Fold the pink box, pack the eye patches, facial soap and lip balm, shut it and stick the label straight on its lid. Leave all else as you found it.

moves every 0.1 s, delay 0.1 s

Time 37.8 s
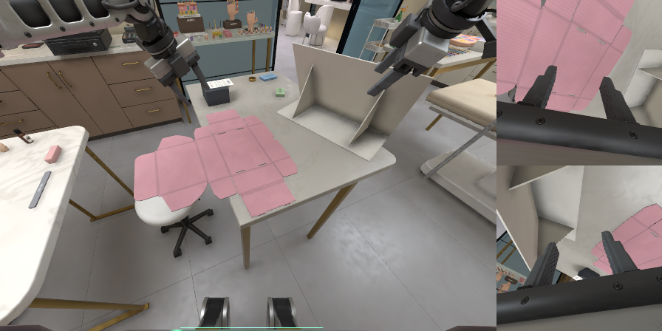C549 R571549354491589545461539416059e617507269 L464564371530592527569460560060e408515296 E500549

R455539488495485503500 L506520522506477487500
R455539488495485502500 L506520522505478488500e501507502
R455538488495485502500 L507520523505478488500
R455538488495485503500 L507520523505478487500
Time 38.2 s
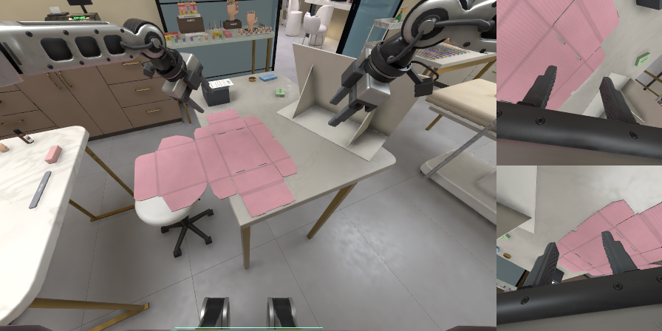C549 R551566349479591535481531407059e613510276 L467573381534582545536444574060e407520297 E500549

R455539488495485503500e482508524 L506520523505477487500
R458536489496486502500 L505518521505478488500
R475521494498492501500 L504511512504487493500
R492506498499497501500 L502503504
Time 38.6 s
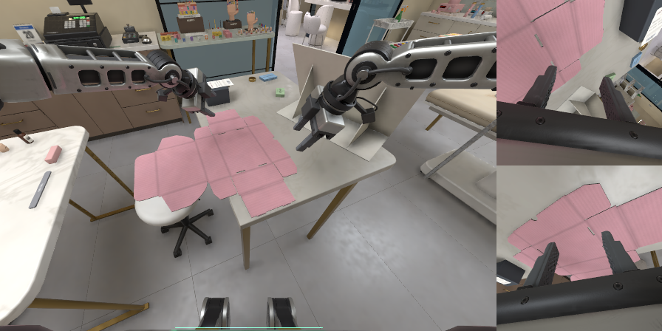C549 R533582343470593523500524403059e606514287 L469582390531573561501435576060e411523299 E500549

hold
hold
hold
hold
R500519501501500500460 L499519500500500500460
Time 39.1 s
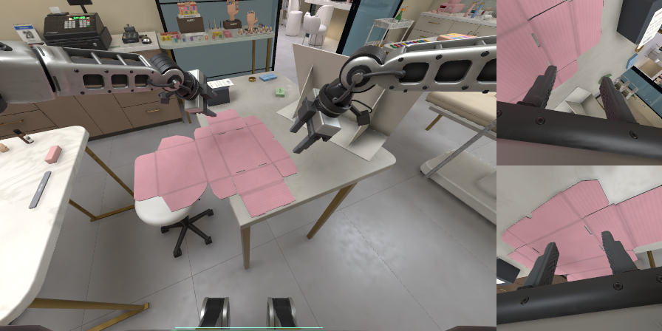C549 R532583343469592522501524403059e605515288 L470582390531572563500434575060e412523300 E500549

R500539501501500500460 L499539501500500500460
R500546502500500500460 L500547501500500500460
R500542502500500500470 L500542501500500500481
R500535500e493513508 L500535500
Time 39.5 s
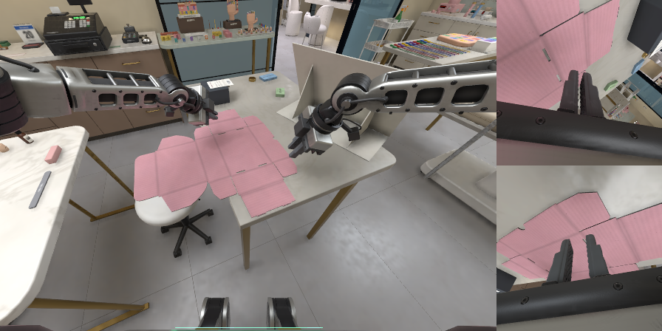C549 R532596344469592523501524403019e604521290 L469595391531572563500434575001e413530301 E500549

R500528500 L500528500
R500518500 L500519500
R500512500 L499512500e504503501
R500508500 L500508500
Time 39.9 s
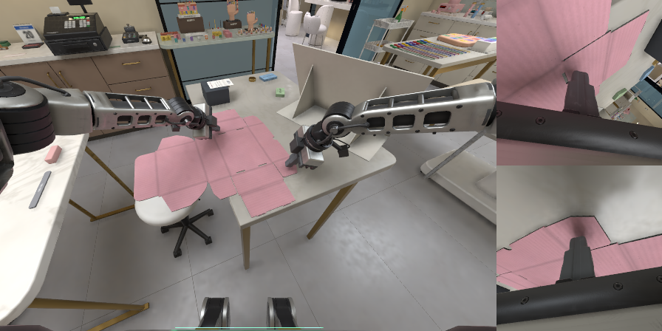C549 R532608344469592523501524403000e601526293 L469608391531572562500434575000e416537302 E500549

R500507500 L500507500
R500506500 L500507500500500500500
hold
hold
